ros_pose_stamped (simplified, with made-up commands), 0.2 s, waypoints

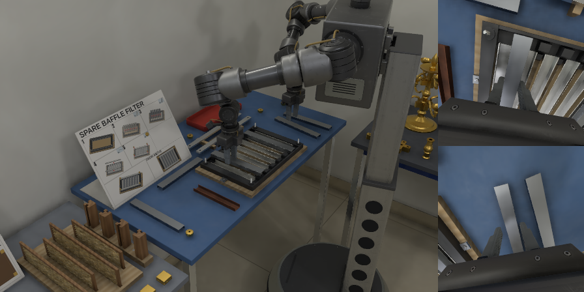R 295 -283 904, 0 0 -100, -41 -91 0, 38. L 434 143 911, -3 1 -100, -30 -96 0, 29. Base. Camera -80 1573 1949, 31 -78 -54, -93 -36 -1
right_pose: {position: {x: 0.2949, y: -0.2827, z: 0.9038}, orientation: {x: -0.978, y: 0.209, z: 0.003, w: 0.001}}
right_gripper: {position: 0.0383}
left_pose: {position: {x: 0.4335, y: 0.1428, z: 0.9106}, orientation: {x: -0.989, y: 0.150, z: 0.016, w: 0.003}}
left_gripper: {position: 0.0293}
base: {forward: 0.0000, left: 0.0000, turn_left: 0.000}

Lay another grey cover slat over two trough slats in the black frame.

right_pose: {position: {x: 0.2946, y: -0.2818, z: 0.8946}, orientation: {x: -0.978, y: 0.208, z: 0.001, w: 0.001}}
left_pose: {position: {x: 0.4337, y: 0.1438, z: 0.9107}, orientation: {x: -0.989, y: 0.150, z: 0.016, w: 0.002}}
left_gripper: {position: 0.0000}
base: {forward: -0.0001, left: 0.0000, turn_left: 0.000}
